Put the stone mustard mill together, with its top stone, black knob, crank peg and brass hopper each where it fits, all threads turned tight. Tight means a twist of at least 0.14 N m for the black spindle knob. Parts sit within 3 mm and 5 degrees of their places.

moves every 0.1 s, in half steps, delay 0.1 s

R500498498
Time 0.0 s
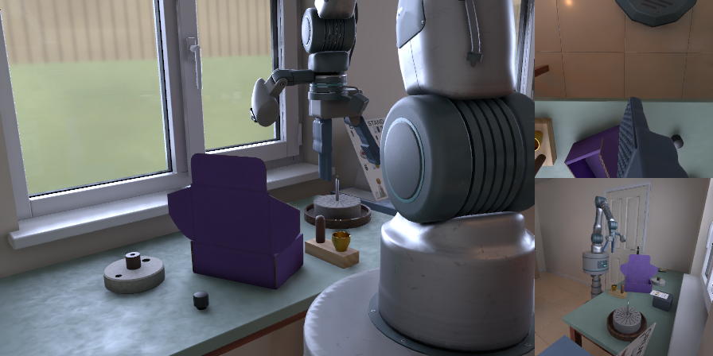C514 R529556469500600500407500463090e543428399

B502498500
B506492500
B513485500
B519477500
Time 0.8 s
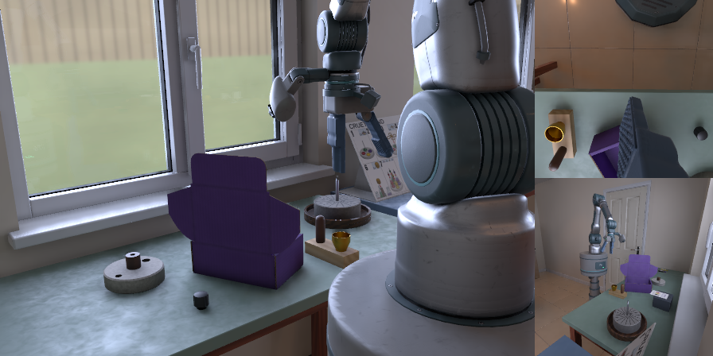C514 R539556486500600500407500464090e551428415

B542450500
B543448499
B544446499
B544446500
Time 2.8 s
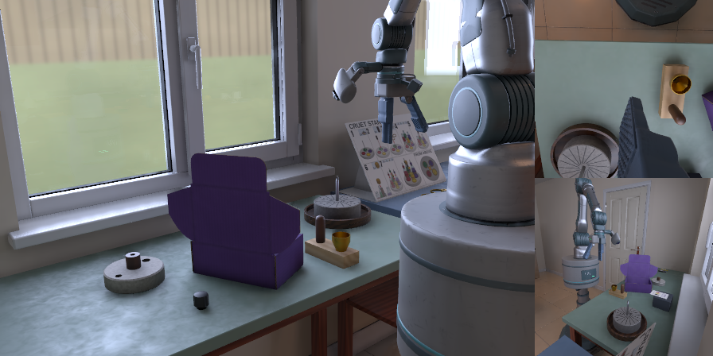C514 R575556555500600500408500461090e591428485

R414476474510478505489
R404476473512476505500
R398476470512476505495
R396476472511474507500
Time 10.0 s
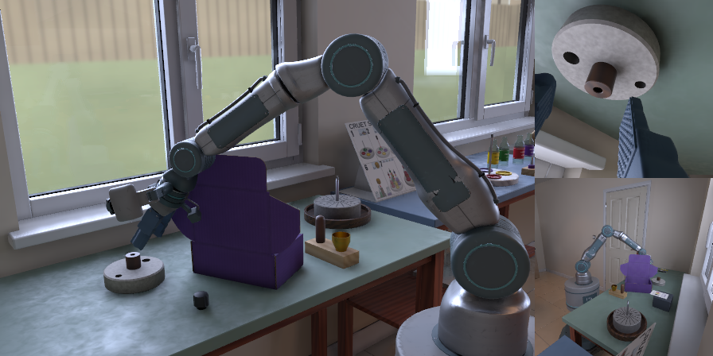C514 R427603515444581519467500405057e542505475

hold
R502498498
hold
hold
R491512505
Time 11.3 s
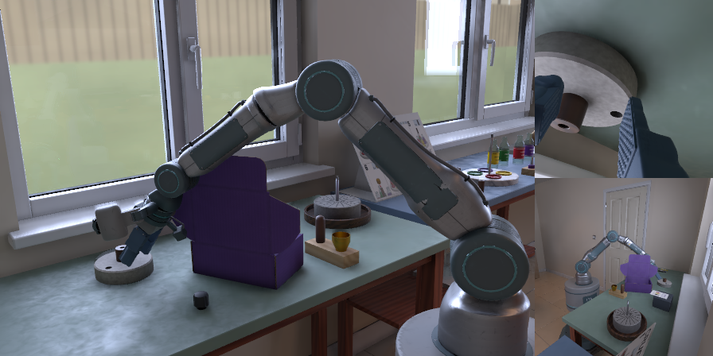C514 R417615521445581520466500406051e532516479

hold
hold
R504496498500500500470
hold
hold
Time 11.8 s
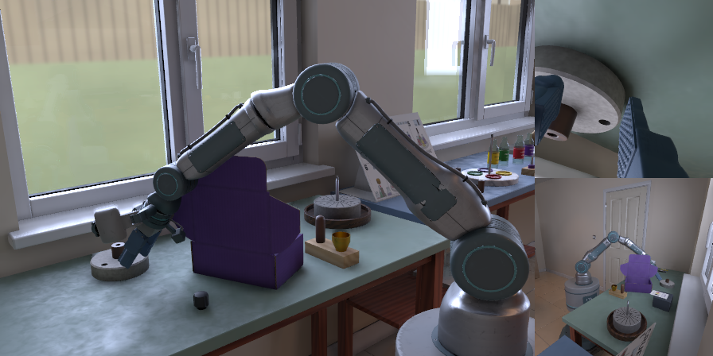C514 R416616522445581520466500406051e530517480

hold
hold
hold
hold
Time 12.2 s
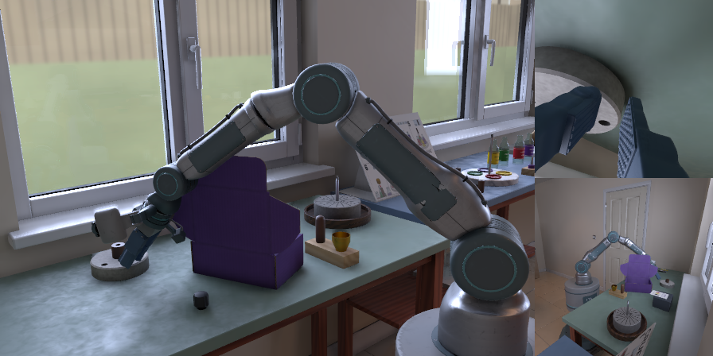C514 R416616522445581520466500406021e530517480

hold
R498490502500506500504
R493486507500514498511
R491480511500520498500
R489476513500526498515
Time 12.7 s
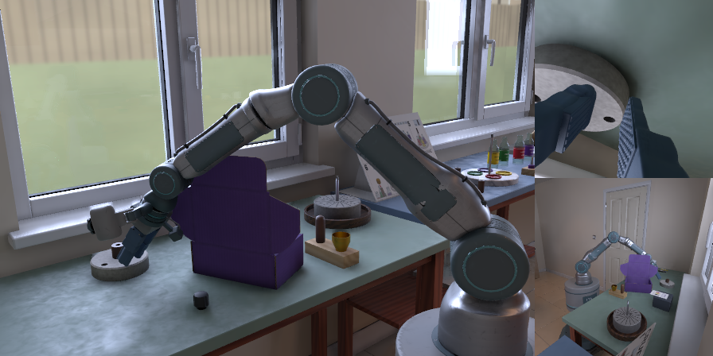C514 R415615523447582524459500409032e530518480

R487472515500530500500
R484472517502532500508
R484472521502534500500
R484468519502534502506
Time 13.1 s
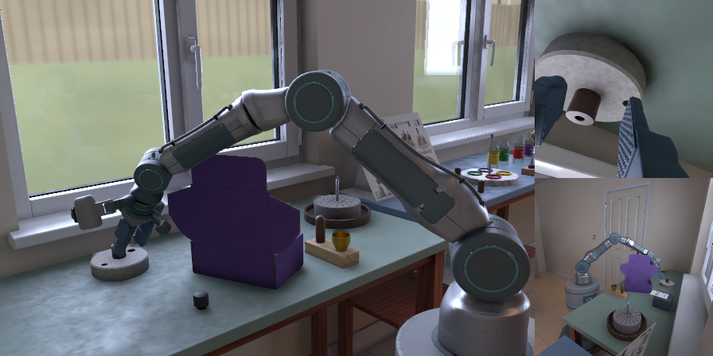C514 R412610527454582535440501420049e526520478

R487472515502530502500
R491474513504526504503
R493482511504518502500
R495486508504512502500
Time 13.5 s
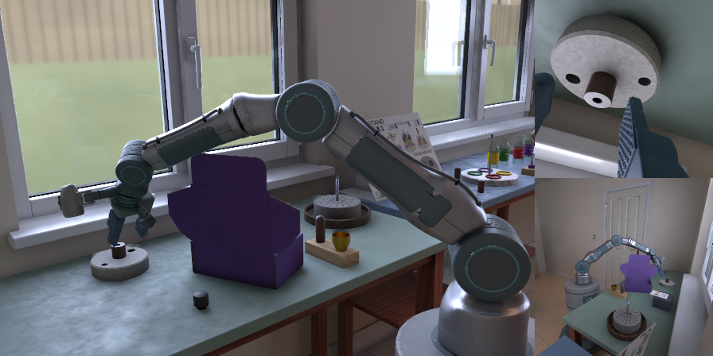C514 R408605530461580545425500434058e522525477

R498492502502506502500
hold
R504496498500500500500
hold
hold
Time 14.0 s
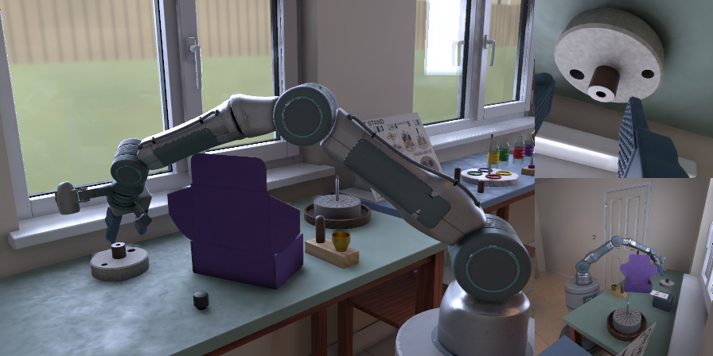C514 R408604531463580547422501437058e521526476

R493510509500502500497
R486522523500504500495
R479532532500504500500
R479530532500504502500
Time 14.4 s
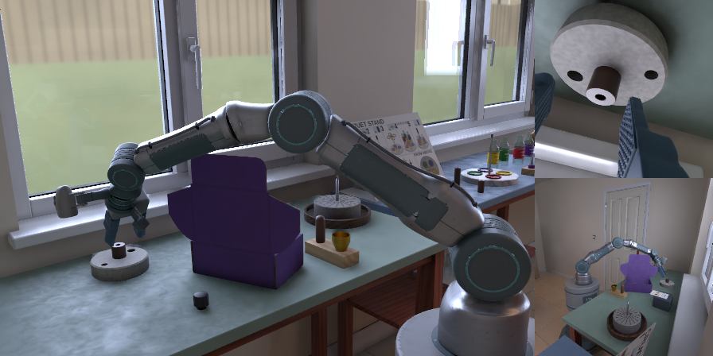C514 R405607534464580548421501439054e518530477

R485528529
R492524523500502502497
R494520520
R497518516
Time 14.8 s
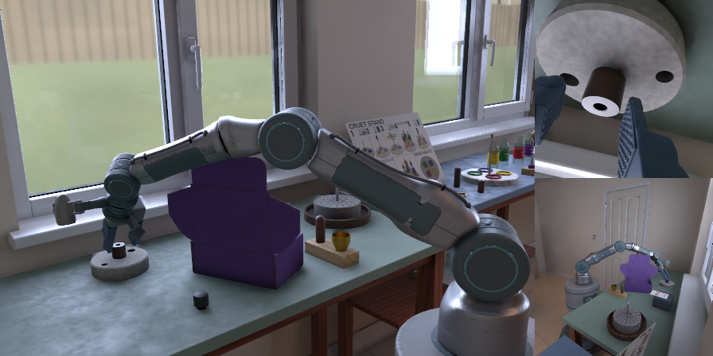C514 R402614540464580548420500441050e514538481

R499508508
hold
R504496498
R504496498500500500472
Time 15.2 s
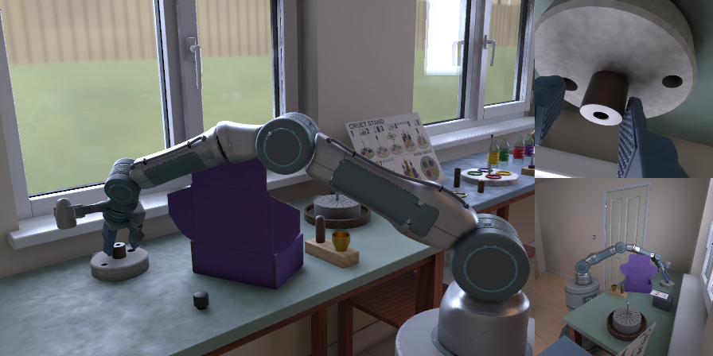C514 R401616542464580548420500440050e513540482

hold
hold
R502498498
hold
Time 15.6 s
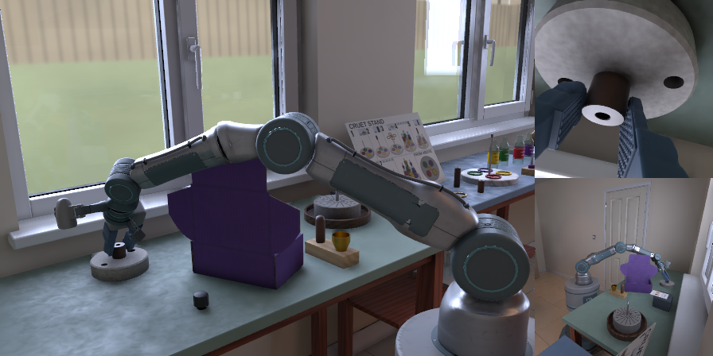C514 R402616542464580548420500440033e513540482

hold
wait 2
R502476500
R502454500
R505424507500498500500
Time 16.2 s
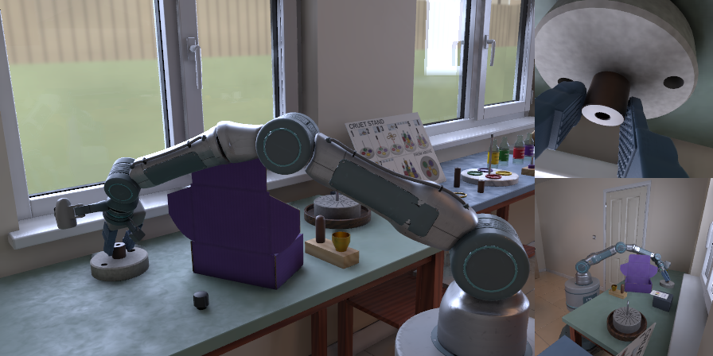C514 R402616542465581547420500440033e513540482

R511404513502494500500
R518390522500492498500
R523384530500490498500
R529386539500490498500
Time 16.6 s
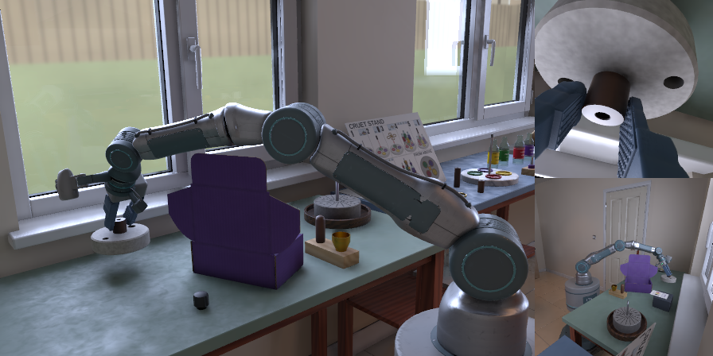C514 R403598546464582545422500437033e516535484

R536396546500492498500
R545406550498492496500
R557412556
R565420560500496498500
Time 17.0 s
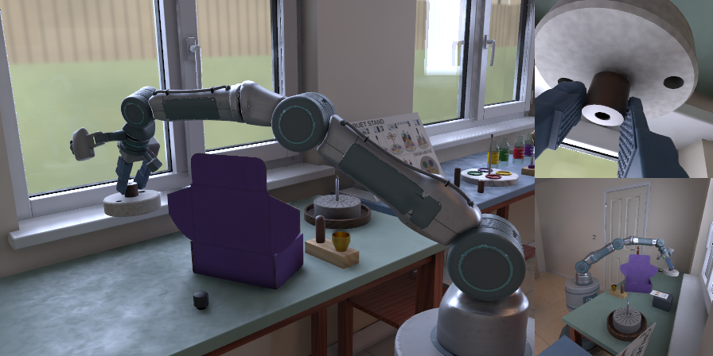C514 R411579556463583540427500432033e521531489

R569428559500496498500
R575438559500496498500
R581446560500496498500
R589454557500496498500
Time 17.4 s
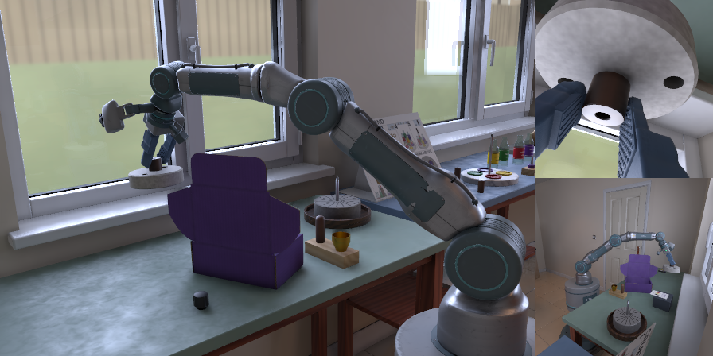C514 R425566569462584538429500430033e530524495

R595464553
R600476548500498496500
R602484544500498496500
R603492542
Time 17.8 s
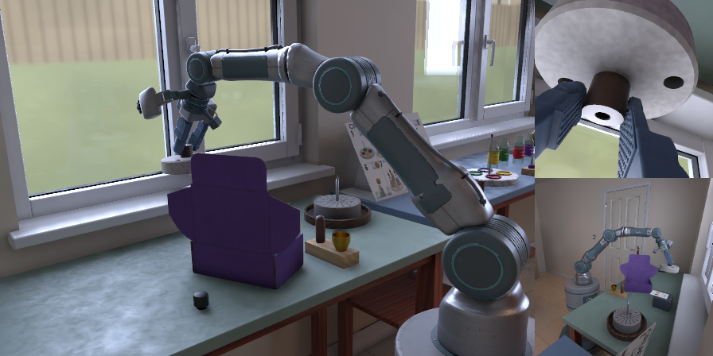C514 R445562581462585537431500428033e543515498

R603496540
R605496540500500498500
R605496540500498500500
R605496540
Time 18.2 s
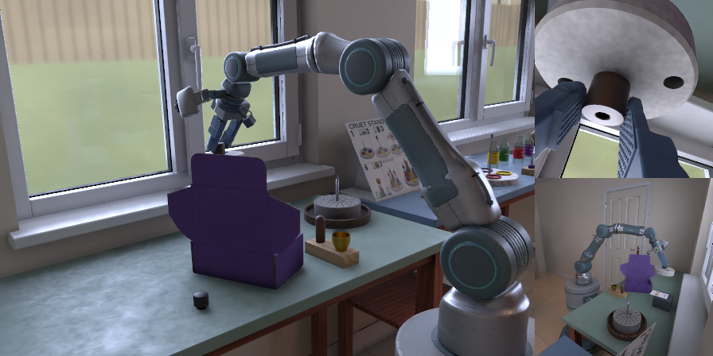C514 R466563590461585536431499427033e556507498

R605498540
R603498540502502498500
R603496540
R605496540502502500500
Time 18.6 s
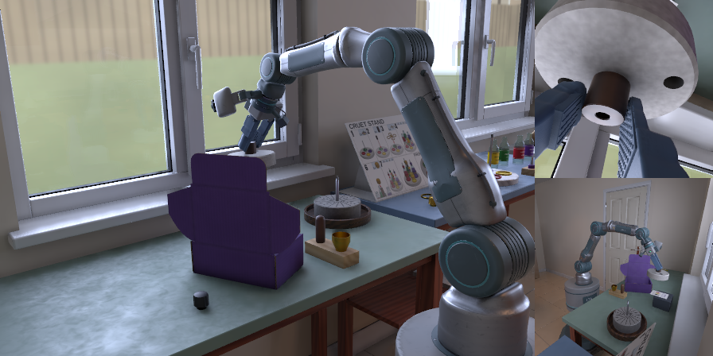C514 R487565599460584536432499427033e567502498

R605496540
R605498540504502500500
R603498540504502500500
R603498540504502500500
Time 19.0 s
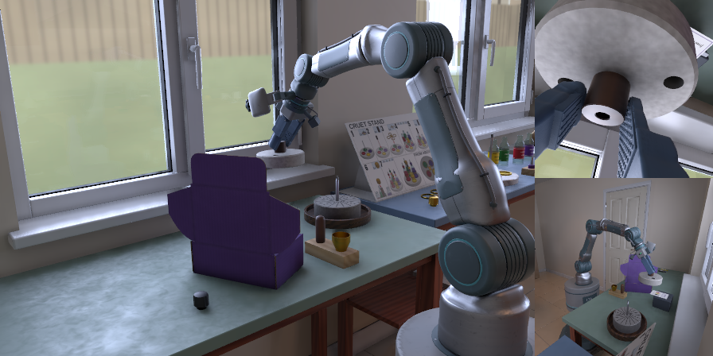C514 R508566609459583537431499427033e576500499

R603498542504502500500
R603498542504504500500
R603498540504504500500
R601498540504502500500
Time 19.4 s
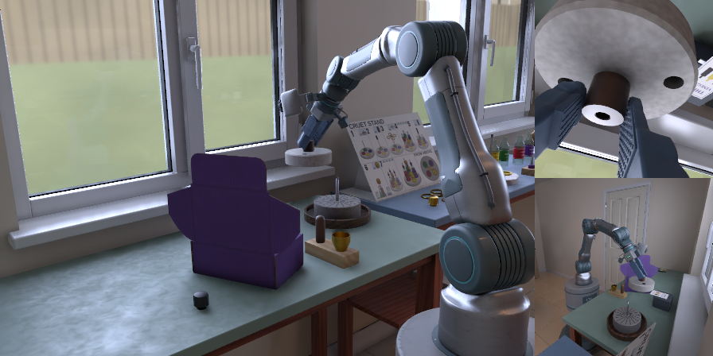C514 R530568618458582539430499428033e583499501

R597500537506502501500
R576514529
R553528517504502498500
R526532506
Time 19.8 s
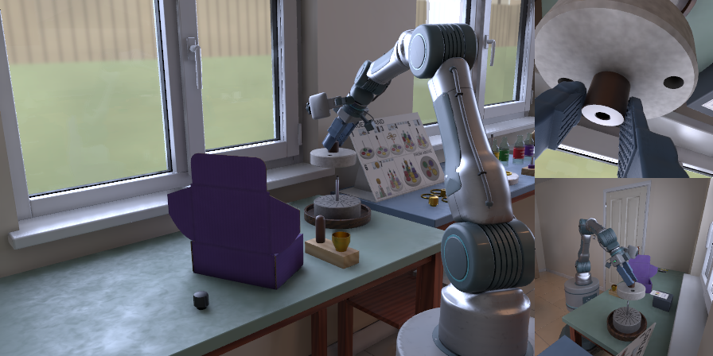C514 R548572626457580542430499429033e590501505

R510524501
R500510496
R499498494
R501492494
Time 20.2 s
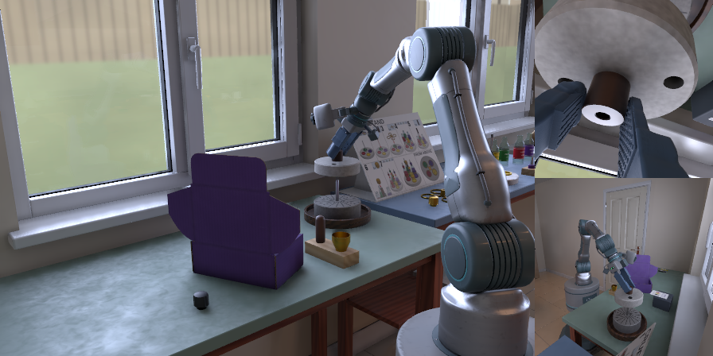C514 R550578627458580542429500429033e590502507

hold
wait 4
R499488494
R497488494
hold
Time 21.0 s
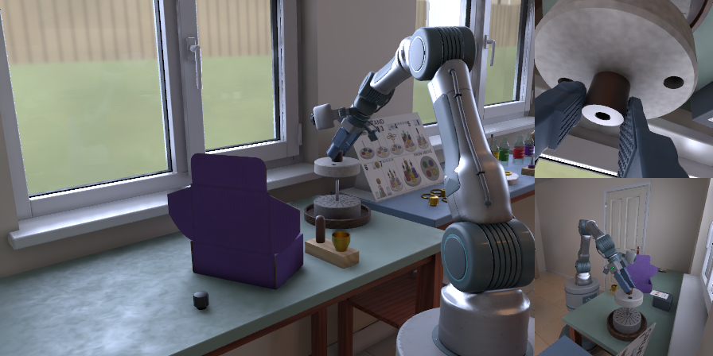C514 R550578627458580542429500429033e590502507

hold
hold
R502492496
R502496496
R502500496
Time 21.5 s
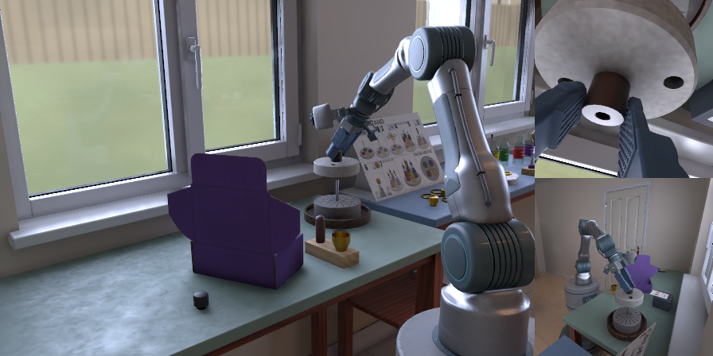C514 R549578626458580542429500429033e590502507

R502502496
R505502494
R505500494
R502500496
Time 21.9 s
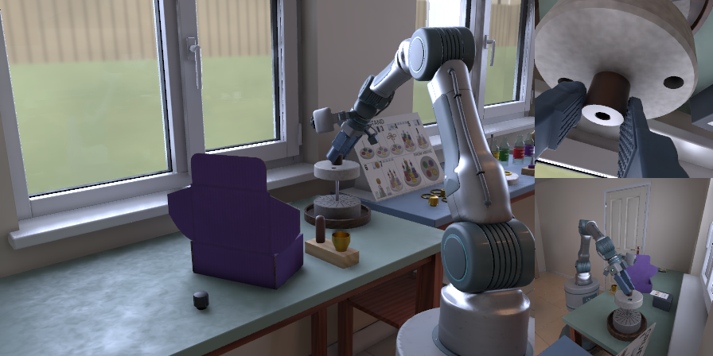C514 R550581626457580542429500429033e590502508

R502500496
R502502496500500498500
R502502496
R500502496
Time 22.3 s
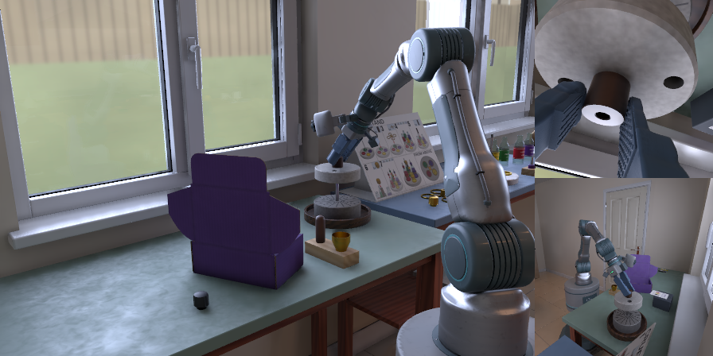C514 R550583626458581542429500429033e590502508

R500502496
R500502496
R500500496
hold
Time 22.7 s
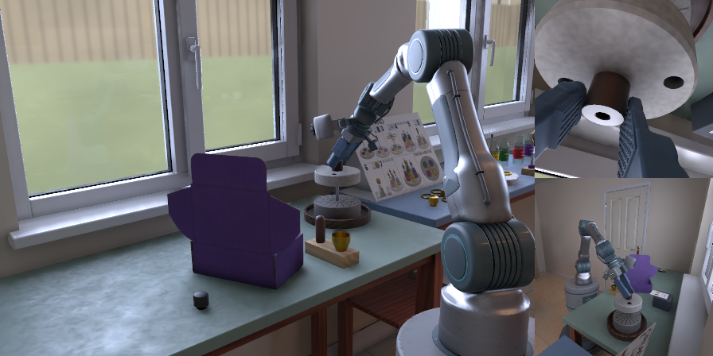C514 R550586626458581542429500429033e590503509

hold
R502488496
hold
R502498496
R500514496
R500532496
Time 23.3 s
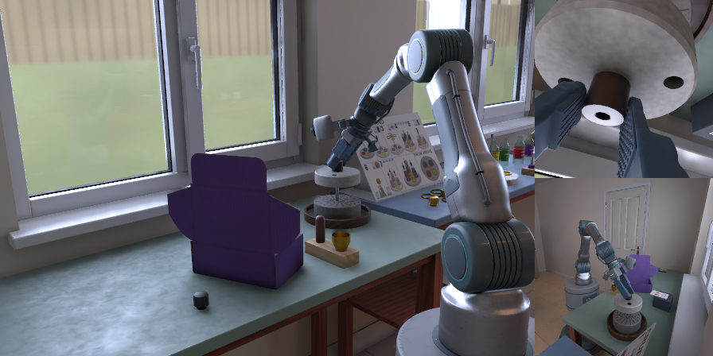C514 R550586626458580542429500429033e590503509

R500540496
R502538496
R502532496
R502526496
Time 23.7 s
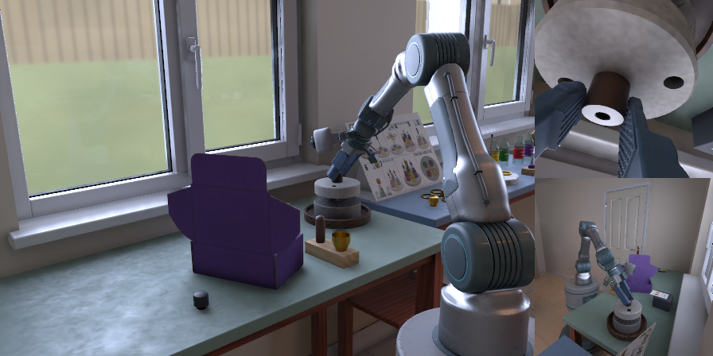C514 R550596626458580542429500429033e590505512

R502514496
R500504496
R500498496502500498500
hold
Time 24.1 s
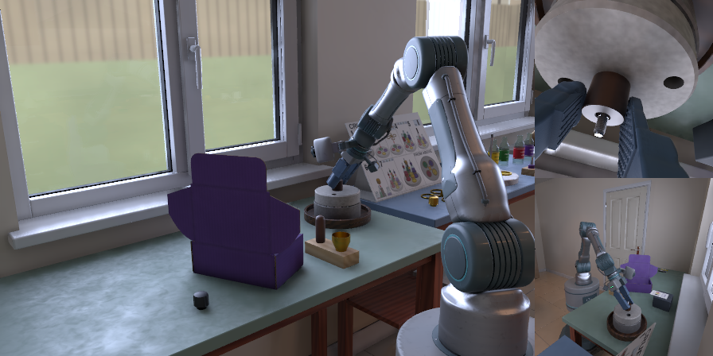C514 R550601626458580542429500429033e589506514

hold
R500490496
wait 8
R500496498500500500514
hold
hold
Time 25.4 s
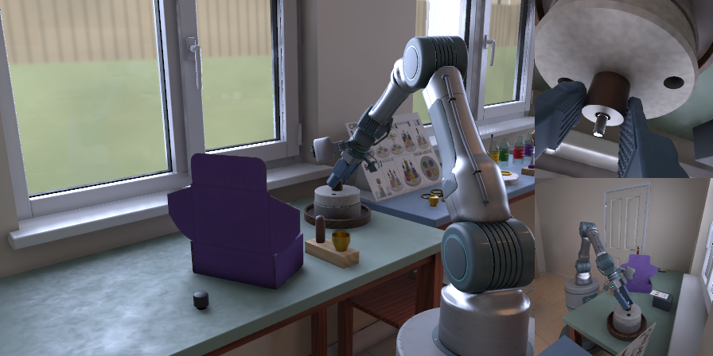C514 R550601626458580542429500429036e589506514

hold
R501496492
R503482484
R508460475
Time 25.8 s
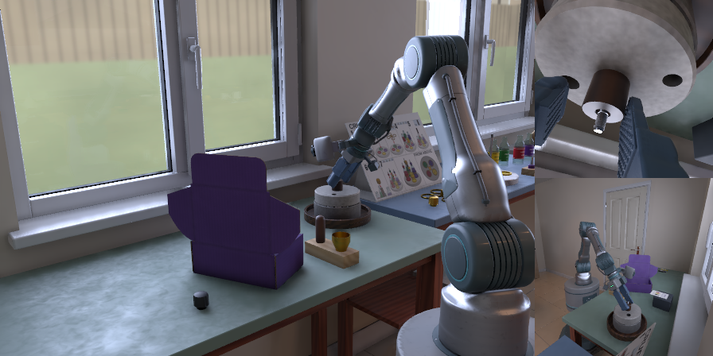C514 R550600626458580542429500429047e589506514

R515436465500502500500
R519424450500504500500
R518424431498506498500
R518428419496508498500
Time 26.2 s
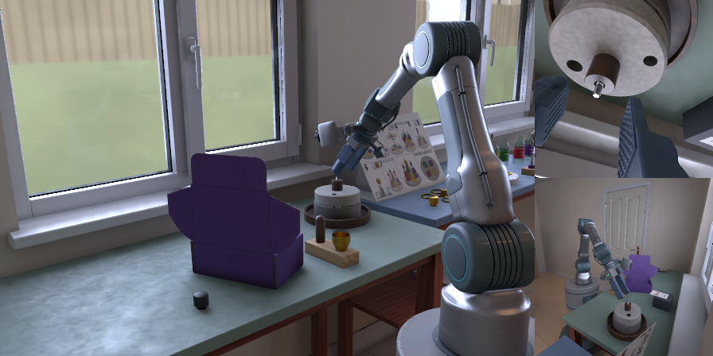C514 R553587617459580543428500431047e591500504

R516430415496510498500
R516430413496510498503
R516430413496508500503
R514432413496508500500
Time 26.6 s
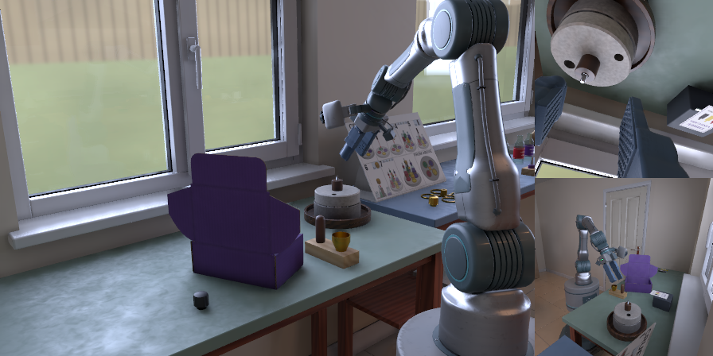C514 R557572599463582544423500436050e594491483

R512434411496508498500
R509436408496508498500
R505438406498506498500
R499446403498504498500
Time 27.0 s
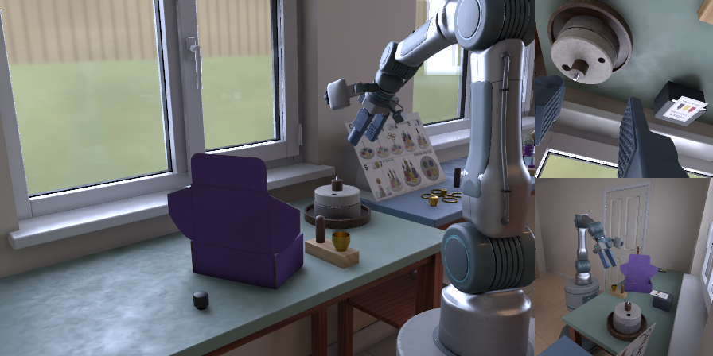C514 R560559581466583545419499441050e597488462

R491452399496502500500
R483460398496500500500
R476466395498496500500
R470474395498492498500
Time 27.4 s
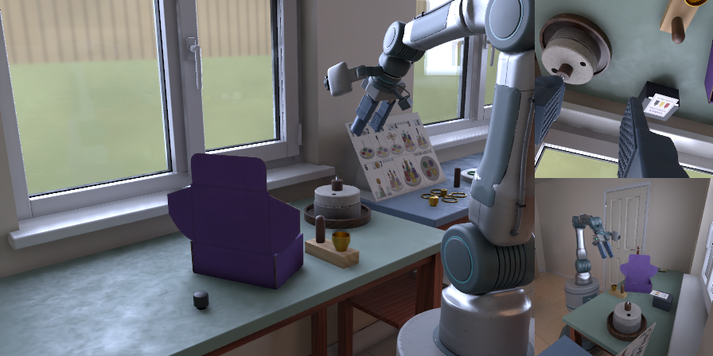C514 R557549560468583545418499442050e601489441

R466480394496490498500
R458488396496488500500
R453496397498484500500
R449502399498480500500
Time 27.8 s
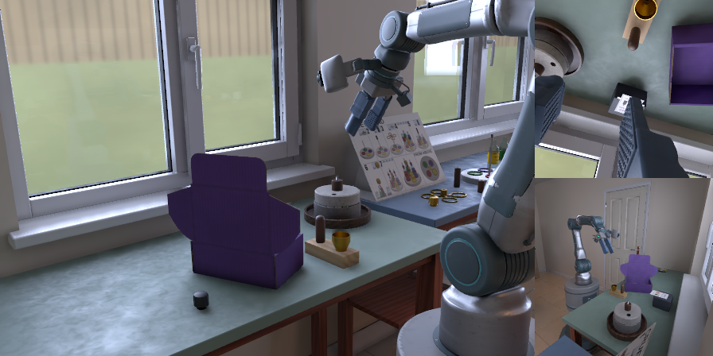C514 R549546538466584542423500437050e611493427

R445506398498476500500
R443508398498474500500
R443506400498472502500
R443508400498472502500
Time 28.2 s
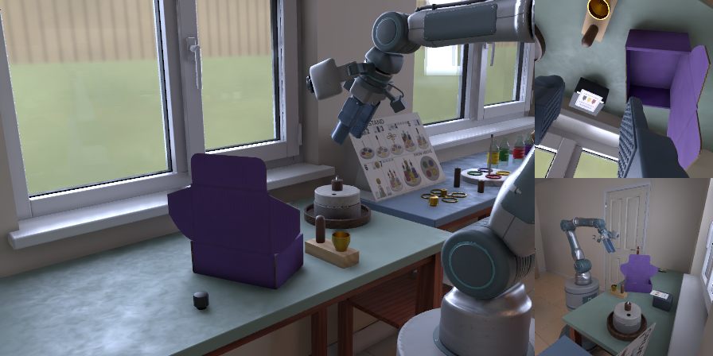C514 R538547517460584536434501425050e625497423

R441510400498472500500
R439514404498470500500
R434520407498472502500
R430532413498474502500
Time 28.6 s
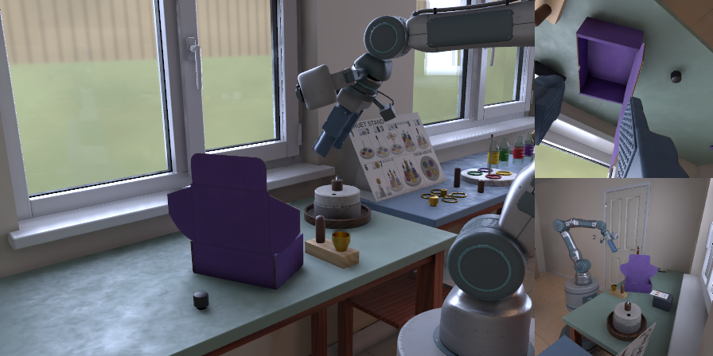C514 R526550497454584528450501413050e638499432

R427542421498478502500
R424550433498482502500
R421560444498488502500
R420568456
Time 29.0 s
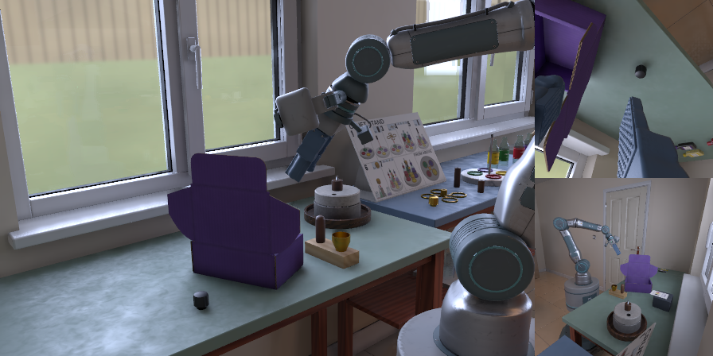C514 R511559482450584521462501408050e637496446

R423576469500498502500
R425580481500500502500
R427582491500504504500
R428586497500506504500
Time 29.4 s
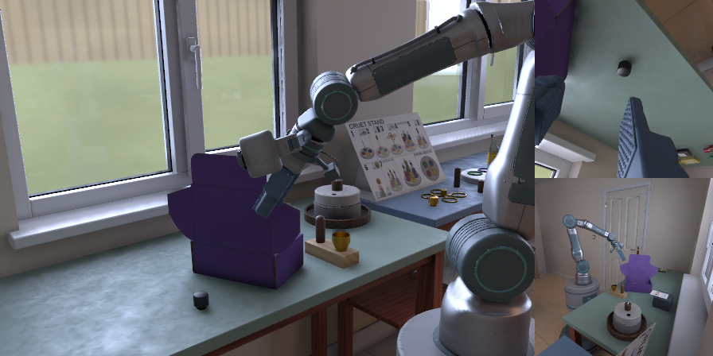C514 R495575477450584522462501407050e619490454

R430586499500506502500
R430586501500508502500
R430586501502508504500
R436584502502508504500
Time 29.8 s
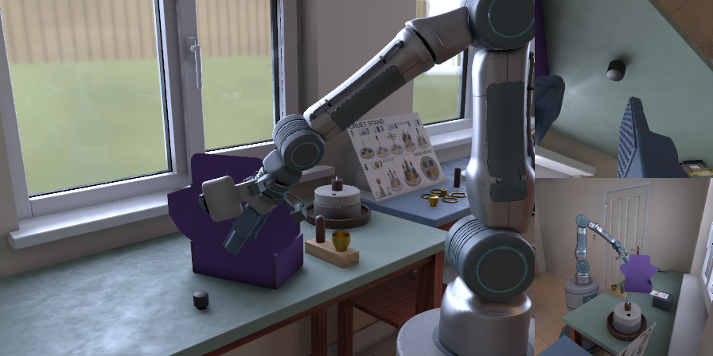C514 R480594477450583525457501410050e595488456

R445580507500508504500
R459566508500508504500
R475548508500506502500
R489528505500504502500
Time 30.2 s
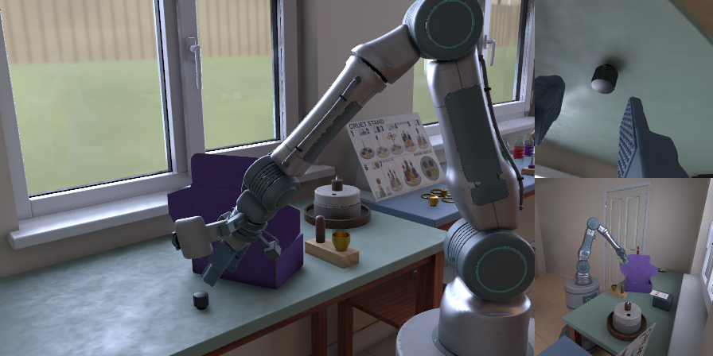C514 R470610479450582528451500413050e573491457

hold
R500500500
hold
hold
hold
